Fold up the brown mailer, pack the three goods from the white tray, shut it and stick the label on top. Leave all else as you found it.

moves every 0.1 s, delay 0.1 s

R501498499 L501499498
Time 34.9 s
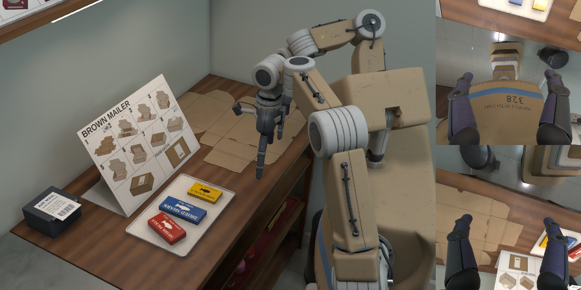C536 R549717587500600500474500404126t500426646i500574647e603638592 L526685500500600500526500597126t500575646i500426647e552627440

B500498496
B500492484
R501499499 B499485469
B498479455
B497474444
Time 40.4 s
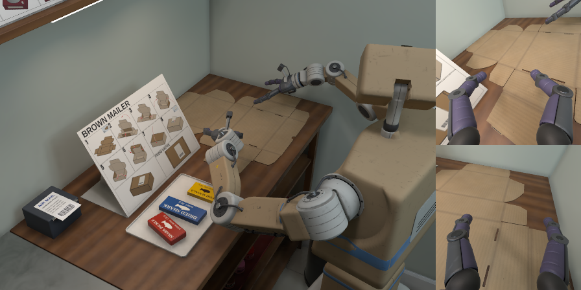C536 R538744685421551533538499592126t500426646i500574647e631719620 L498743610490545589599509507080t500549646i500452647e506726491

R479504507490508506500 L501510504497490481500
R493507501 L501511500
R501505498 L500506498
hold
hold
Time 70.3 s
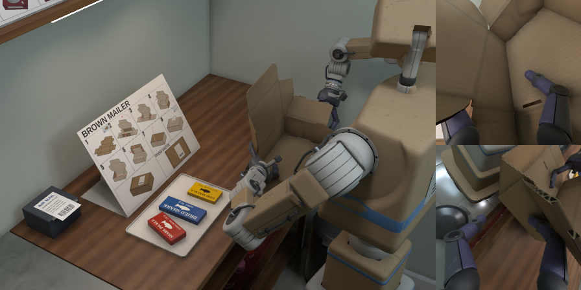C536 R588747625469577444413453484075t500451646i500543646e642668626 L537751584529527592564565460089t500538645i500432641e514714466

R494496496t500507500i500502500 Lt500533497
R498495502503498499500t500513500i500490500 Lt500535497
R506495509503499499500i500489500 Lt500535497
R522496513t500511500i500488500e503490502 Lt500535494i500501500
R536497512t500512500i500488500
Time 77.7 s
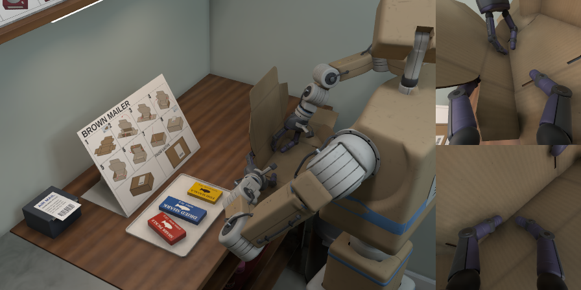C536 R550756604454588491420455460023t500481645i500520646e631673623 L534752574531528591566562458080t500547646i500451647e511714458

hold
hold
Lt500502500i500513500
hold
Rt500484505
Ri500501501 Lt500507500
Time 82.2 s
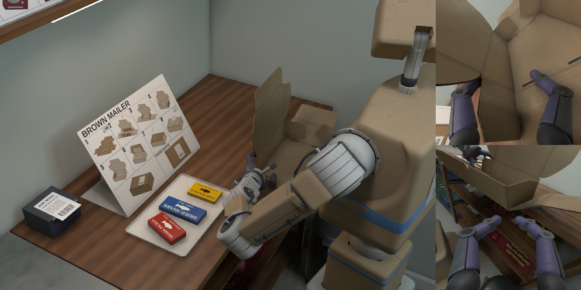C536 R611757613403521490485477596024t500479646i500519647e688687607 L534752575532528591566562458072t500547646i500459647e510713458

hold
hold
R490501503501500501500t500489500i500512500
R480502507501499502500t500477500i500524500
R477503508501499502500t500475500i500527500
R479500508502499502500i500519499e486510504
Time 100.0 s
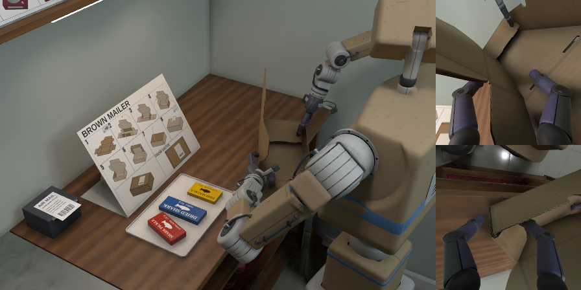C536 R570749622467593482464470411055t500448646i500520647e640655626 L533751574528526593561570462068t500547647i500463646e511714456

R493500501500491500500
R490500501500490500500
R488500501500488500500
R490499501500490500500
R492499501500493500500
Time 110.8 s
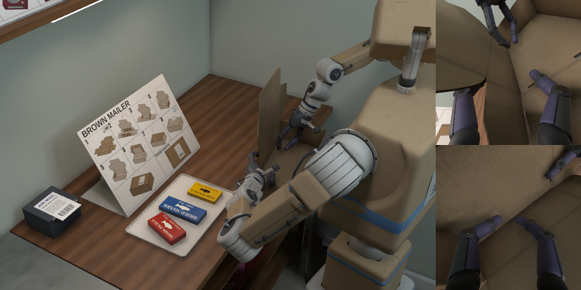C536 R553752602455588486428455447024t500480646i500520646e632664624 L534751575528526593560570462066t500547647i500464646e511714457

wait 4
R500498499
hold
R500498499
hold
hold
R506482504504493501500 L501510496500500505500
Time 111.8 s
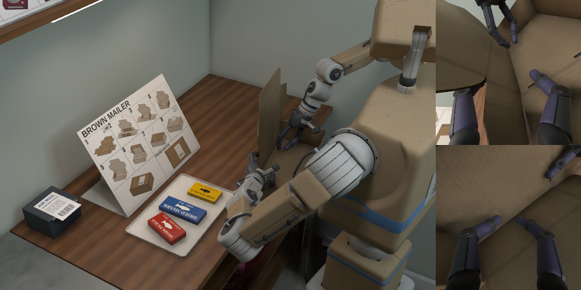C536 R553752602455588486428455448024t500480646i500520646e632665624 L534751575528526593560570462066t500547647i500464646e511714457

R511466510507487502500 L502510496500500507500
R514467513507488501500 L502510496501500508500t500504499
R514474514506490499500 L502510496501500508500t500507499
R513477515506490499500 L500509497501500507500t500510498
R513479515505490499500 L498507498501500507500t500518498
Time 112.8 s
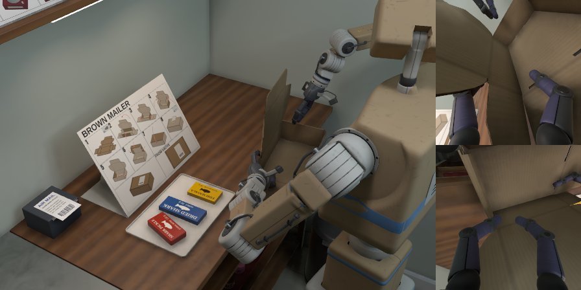C536 R566733618460591489452468418024t500480646i500520646e646651626 L535750575526525593554576465066t500547645i500464646e511715456

R514511525501489494500 Lt500507501
R508513515500493495500 Lt500509501
R503512504 Lt500516500
R501511500 Lt500522498
R501511499 Lt500528496
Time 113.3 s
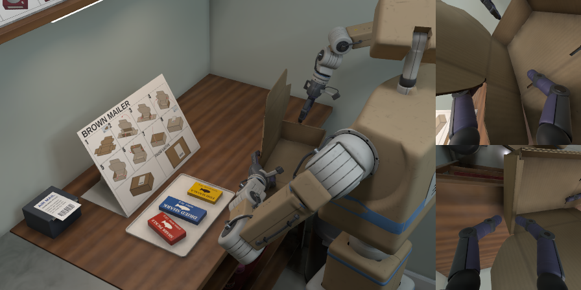C536 R572738627468594485462473411024t500480646i500520646e644651626 L535751574526525593554576464065t500543647i500461647e511715456

R500509499
R500509499i500500501
Ri500500502
Ri500500503
hold
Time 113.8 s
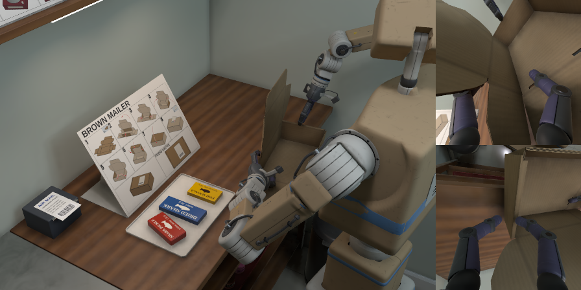C536 R572741627467593485462472412024t500480646i500520644e643653626 L535750575526525593554577465066t500546646i500464647e511715456

Ri500500504
hold
hold
R501507500
Ri500500503
L500510497499499503500t500503500
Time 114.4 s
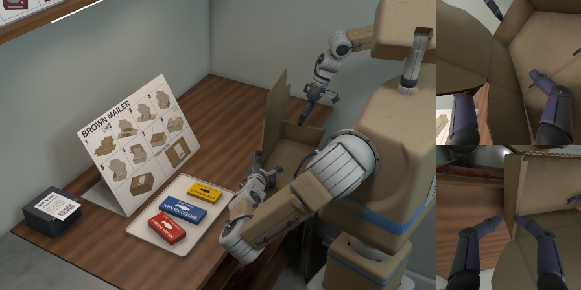C536 R572741627467593485462472412024t500480646i500521646e644653626 L535750575526525593554577465066t500546646i500464647e511715456

Ri500500503 L500508496498498499500t500501500i500501500
L501504496497497494500i500499500
Ri500499503 L501499496497496492500t500508500i500498500
R501505499 L503495496498496491500t500510500i500496500
R501494498 L503496494497495489500t500516500i500483500
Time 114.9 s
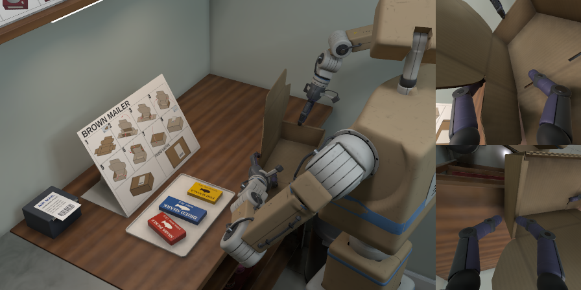C536 R572741627467593484463472412024t500480646i500521646e644653626 L535751573524526593563569464069t500547646i500461647e512716455

R500483495i500499503 L502497493495494488500i500481499
R493477483501505503500i500499501 L503498492495494487500t500505499i500488499
R487479472501510506500i500500498 L504498491495493487500t500503499i500497500
R486489473499511505500 L503498491495493487500t500497499i500502500
R487497478496510503500 L501498491495493487500t500495500e502500494
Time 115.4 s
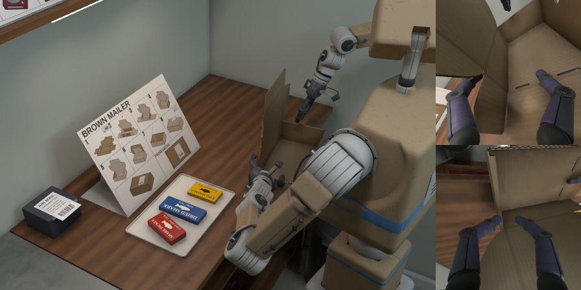C536 R568733620461592489455471415023t500480646i500519648e647650626 L537750570520529594582548468097t500559646i500445647e515718450

R487501481495509501500 L499498492495493488500
R487503482494509501500 L498498491495493489500
R487510482494509501500 L498498490496492489500
R487516482495509501500e485511499 L497497490496492489500
R487519483495509501500e484514499 L497497490495492489500
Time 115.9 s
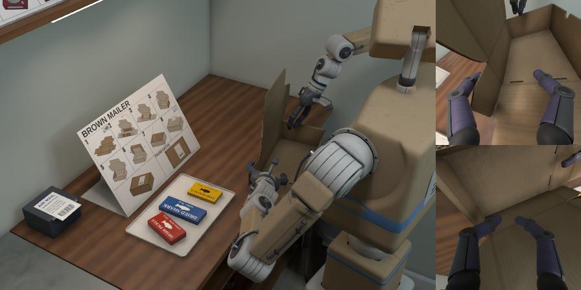C536 R561736610458590487441462428024t500480646i500520647e642653626 L536750565514534593594525477091t500554646i500447646e517719445

R488522484494509501500e485517498 L497496491495492490500
R488532485493512500500e484522497 L498497493496491491500
R489540488493514499500 L497498496498491492500
R494536493495511499500 L498498497498491493500
R498524497498506500500 L498496497497491493500
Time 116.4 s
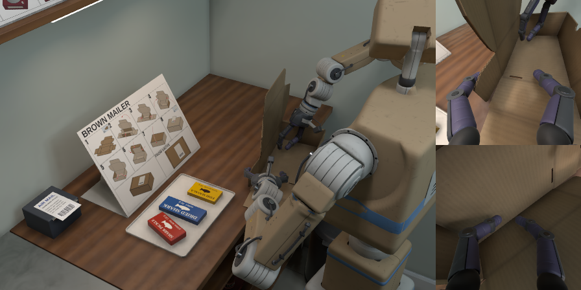C536 R554754602456589486428456447024t500480646i500520647e633664625 L534749562505539592599506492091t500554646i500447646e519720441

R501511499499503500500 L499497497497491493500
Rt500494503 L501498497498491492500
Rt500491504 L517496495499491489500
Rt500489504 L534494496500492487500
Rt500487505 L539494506500494487500
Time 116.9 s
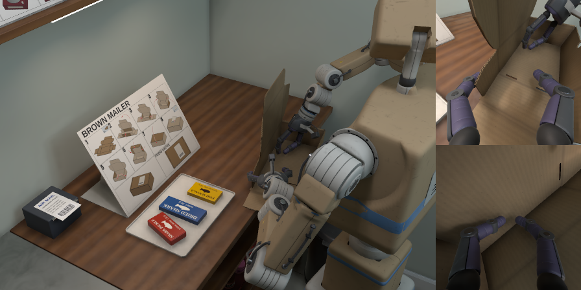C536 R554757603455588487425455451017t500487643i500520647e632668624 L538747560497542591599488509091t500554646i500446646e526723440

Rt500486505 L535494519500495488500e530511523
R501505498t500485505 L528496532500496492500i500503501e525507535
Rt500484505 L520496533500497495500i500504501e519503535
Rt500483505 L508494508i500504501
Rt500482506 L499492477
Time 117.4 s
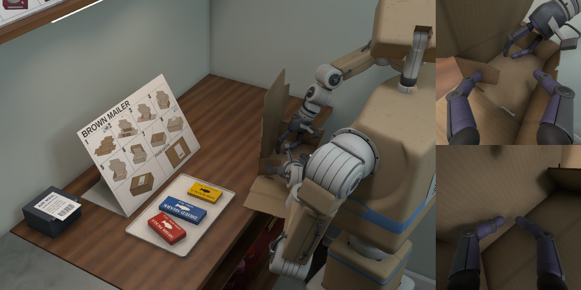C536 R553757603455588486425454451018t500486643i500520647e632668624 L553745573497543590595472517092t500554646i500445647e541728453

Rt500480506 L495491461i500504500
Rt500479506 L495491460i500502500
Rt500478506 L499493462501501503500i500499500
L504496464500503505500
Rt500477506 L506497464500503506500
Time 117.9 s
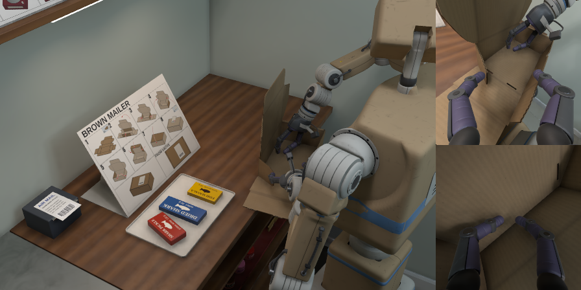C536 R553756602455588486425454451020t500484644i500520647e631668624 L552742553497543590595474515088t500554646i500449647e539727437

Rt500477505 L505499467500503507500
Rt500476505 L502513476500505511500e496492477
L495526490500507514500
L481520508500508513500
L471506524500508509500
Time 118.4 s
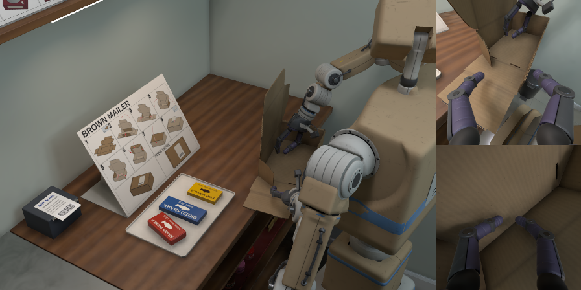C536 R553756602455588487426454451022t500482645i500520647e631668624 L552748542498543590600493505089t500554646i500448647e537723423

L478500536500510505500
L493499543500511502500
L506499545500512500500
L514499544500513499500
L517499538499512500500
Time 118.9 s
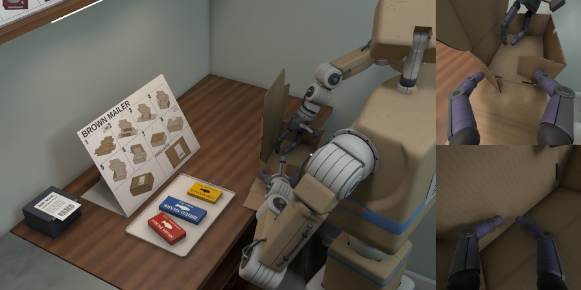C536 R553756602455588487425455451022t500482645i500520647e631668624 L546749563513542590599500486089t500553646i500447647e523722442

L517499531499510500500e495495539
Rt500477504 L510499518500506500500e496496523
Le498498508
L501499500t500501500i500499499
L499498496500499500500
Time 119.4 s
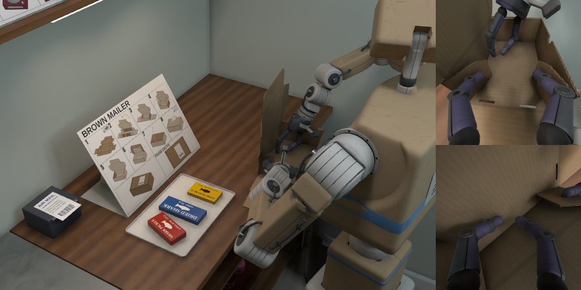C536 R553756602455588486425454451022t500482644i500520647e631668624 L551750574524542587596500474088t500553646i500448647e520720457

Rt500477505 L492498478500495500500t500502500i500498499
L485498461500491500500
L487497459501490500500
L490496464502491500500
L492497468503492500500i500500501
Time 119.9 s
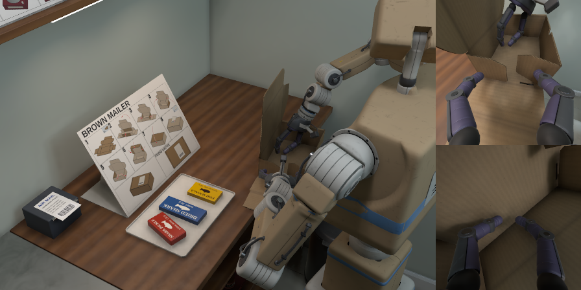C536 R553756602455588487426454451022t500481644i500520647e631668624 L546749559513542590599500486091t500554646i500447646e521721443

L494497470503492500500t500499500e507496467
L496498482e504497482
L499499494500498500500e502500494
hold
hold
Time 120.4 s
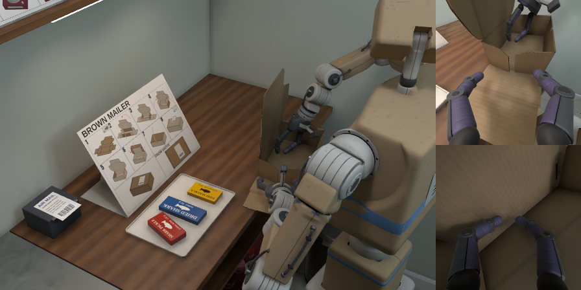C536 R553756602455588487426454451022t500481644i500520647e631668624 L543748549505539592600500495090t500554646i500447647e524720429

Rt500478506
hold
R503508500 B500499499
R502508499 L499500500 B499498499
R500509499 L498500499 B499498499
R499509498500499500500t500477505 L497499498 B498497499
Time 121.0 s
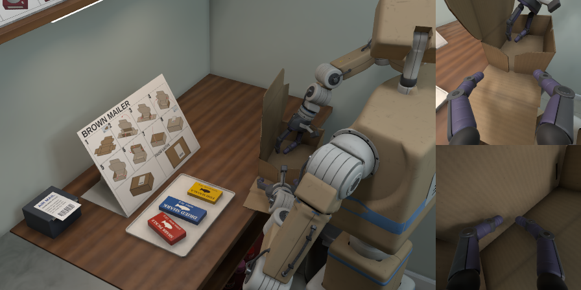C536 R553756602455588487425454451022t500482645i500520647e632668624 L543748549505539592600500495090t500554646i500447647e525720430

R497508497 L495499497 B497495498
R495509496 L494499497 B497494498
R494509496500499499500 L492499496500499500500 B497493498
R492509495 L490499495 B496492497
R491509495500499500500t500477504 L489499495 B495490496
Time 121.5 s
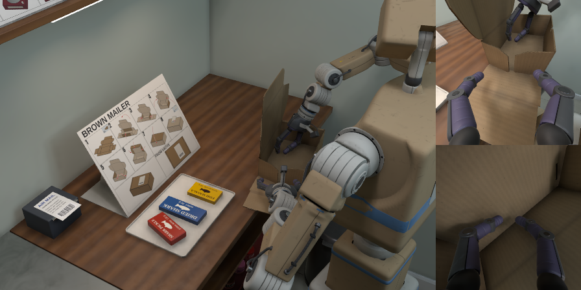C536 R553756602455588486425455451022t500482645i500520647e632668624 L543748549505539592600500495090t500554646i500447647e525718430

R490509495500499500500 L489499495500499500500 B494489496
R489509495 L489499495 B494489496
R488508494500498500500 L487499493500499500500 B494488496
R487508494 L486499493 B493487496
R486508494 L486499493500499500500 B493487495
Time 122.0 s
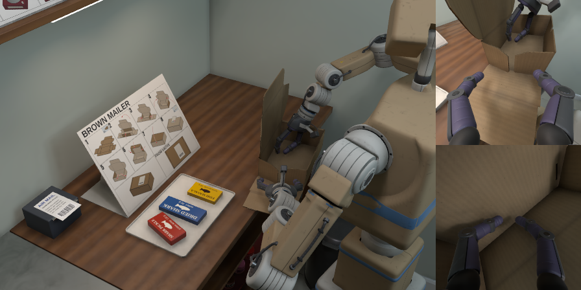C536 R553756602455588486426454451022t500482644i500520647e632669623 L543748549505539592600500495090t500554646i500447647e527715430

R486508493501499499500 L485499493 B493487495
R486508493 L484499493500499500500 B493486495
R485508493500499500500 L484499492 B492485495
R486508494500498500500t500477505e482503489 L485499493500499500500 B492486495
R486508493 L484499493 B493486495
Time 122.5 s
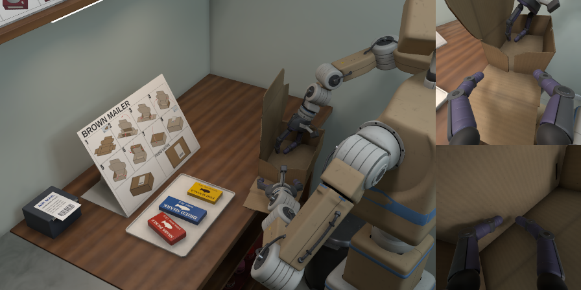C536 R553756602455588486426454451022t500482644i500520647e633670621 L544748549506540592600499494090t500554646i500447647e530710430

R485508493 L483499492501499500500 B492485495
R485508493500499500500 L484499493500499501500 B492485495
R486508493 L485499492500498501500 B493485495
R487508494501499499500 L486498493 B493486495
R487508494501498499500t500477506 L485499493500499500500 B493487495
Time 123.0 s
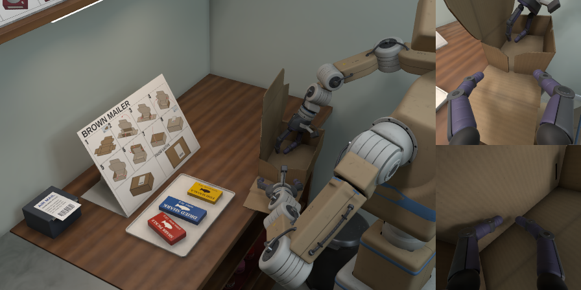C536 R553756602455588486426454451022t500482644i500520647e634670617 L543748549505539592600500495090t500554646i500447647e534706431

R488508495 L487499494 B493487495
R489508495 L487499494500499500500 B493488496
R491508496 L489499495 B494489496
R491508495500499499500t500476505 L489499494 B495489496
R492509496 L490499495500499500500 B495490497
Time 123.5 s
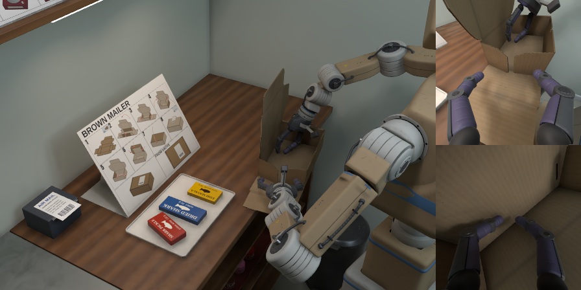C536 R553756602455588486426454451021t500483645i500520647e635671612 L544748549505539592600500494090t500554646i500447647e538701432

R494508497t500475505 L491499496 B495491497
R495508497501499500500 L492499496 B496492497
R497508498 L494498497 B497494498
R498508498t500474505 L495499498 B497495498
R500508499 L497499498 B498496498
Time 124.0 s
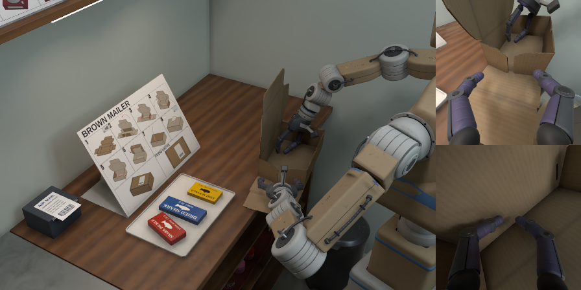C536 R553756602455588486426454451021t500483645i500520647e636672606 L544748550506539592600499494090t500554646i500447647e541699433

R502508500 L498498499 B499497499
R503508501 L499499499500499500500 B499498500
Rt500473504 L500499500
R505508501
hold
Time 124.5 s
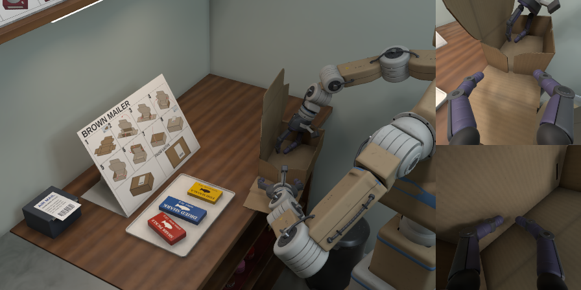C536 R553756602454588486426454451021t500483644i500520647e636672604 L544748550505539592600499495090t500554646i500447647e542698433

Rt500473505
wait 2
R502499500500500500500t500473505 L502488502502496500500t500495500i500504500
R502500500 L502478505505493500500
L503475505506492501500i500504500
R505505502t500479504 L503476506505492501500i500505500
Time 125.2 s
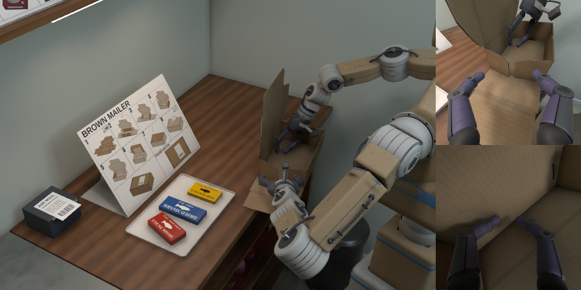C536 R552755602454588486426454451027t500477646i500520647e636672604 L544743551500536593600499500084t500550646i500449647e543698432

Rt500481504 L504479511505491501500t500489500i500519499
L506483516505491501500t500499500i500506500
Rt500483503 L507485517505491501500t500502500i500497500
Rt500483503 L505486518505490501500
Rt500484503 L499489520506489501500
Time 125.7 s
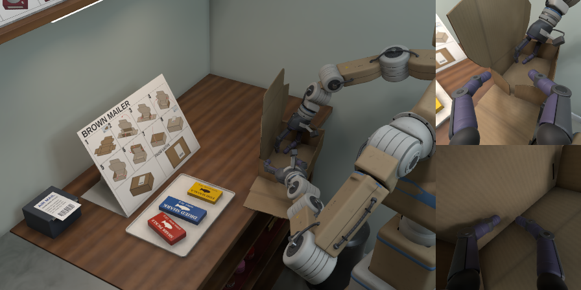C536 R552755602454588486426454451026t500477646i500520647e636672604 L545733557484527595599500516071t500546646i500459647e548707435

Rt500485503 L491494521506488501500
Rt500485503 L478500519504491501500
Rt500486503 L468504517501495501500i500499500
Rt500486503 L464508514
Rt500487503 L467510512e485494513
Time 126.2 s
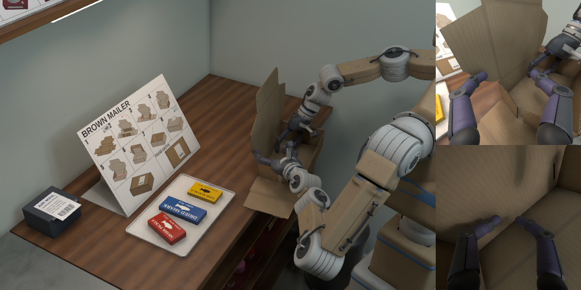C536 R552755602454588486426454451025t500478646i500520647e635672604 L536731568468519593595500533078t500548646i500454647e555716446

L480506507i500496500e489495508
Rt500487503 L497500500i500495500
Rt500488504 L521494489500501500500
L539490478500502500500i500499500
L544492470499505500500i500501500
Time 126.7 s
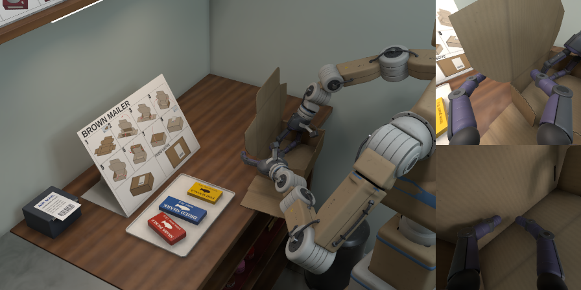C536 R552755602454588487426454451024t500479646i500520647e636672604 L530733569468519593595500533081t500548646i500451647e552715447

Rt500488503 L540496467499508500500
L525498478i500503500
L508499494500502500500i500501500
hold
hold
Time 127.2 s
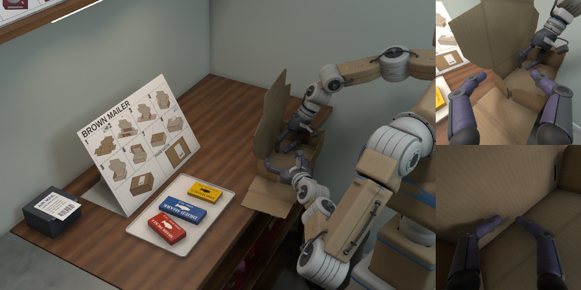C536 R552755602454588487426454451024t500480646i500520647e636672604 L546732557476521595597500525080t500548646i500452647e555712435

R503505500t500488503 L486498517501496501500e496507518
R503507500 L470497534502493501500
R503507500 L466501535501493500500
L467505528500495500500
L473506522
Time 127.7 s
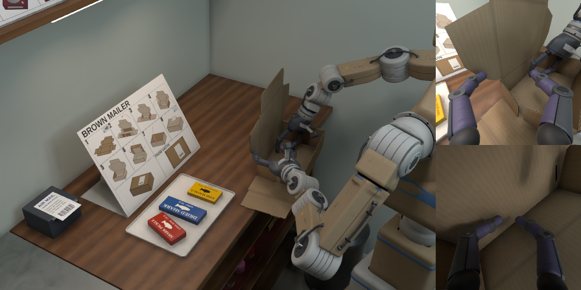C536 R553756603454588487426454451022t500482645i500520647e635672604 L535732568469519593595500532079t500548646i500453647e554716446

L480506520499499500500
L489505517i500497500
Rt500485504 L495503513i500496500
L499502507
Rt500484504 L503499501
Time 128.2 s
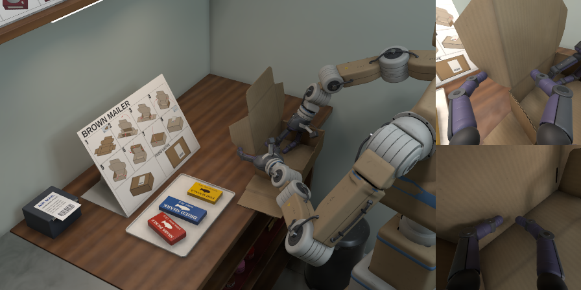C536 R552756603454588487426454451021t500482645i500520647e635672604 L525735578466519592594500535079t500549646i500452646e552717457

L512493488500501500500
L519489476500502500500i500501500
Rt500483504 L522490475500503500500e498492474
L521494478500504500500i500502500
Rt500483504 L520495480501504500500
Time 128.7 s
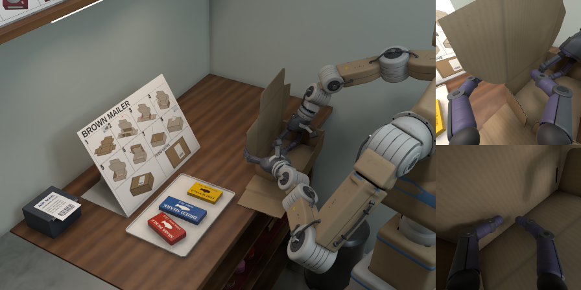C536 R552756603454588487426454451021t500482645i500520647e635672604 L531733570469520593595500532082t500548646i500450646e552715449

L521496479500503500500
Rt500483504 L527500471498504500500i500503500
L532506463497506500500
Rt500482504 L533512461497508499500i500501500
L533518461496509499500
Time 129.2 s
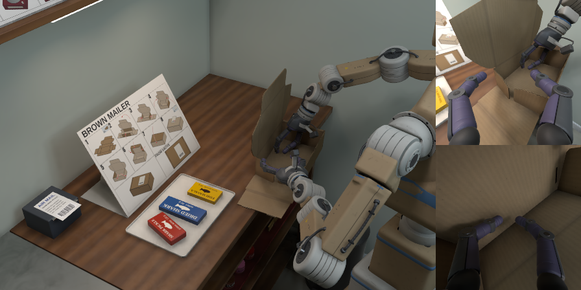C536 R552756603454588487426454451022t500482645i500520647e635672604 L545733555477522595597500524079t500548646i500452646e554710434

L532525466496508500500i500499500
Rt500482505 L533532471496507500500e506492485
L534536480498505500500
L535536488501503500500
L532529496503501500500
